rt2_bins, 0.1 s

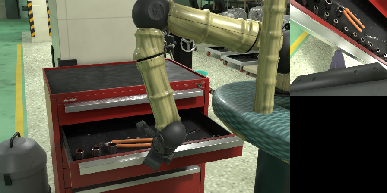R 214 336 67, 69 0 -72, 51 -70 49, 0. Camera -692 673 605, 90 -31 -31, -33 -94 -1

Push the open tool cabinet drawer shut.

0 146 128 128 128 128 128 254
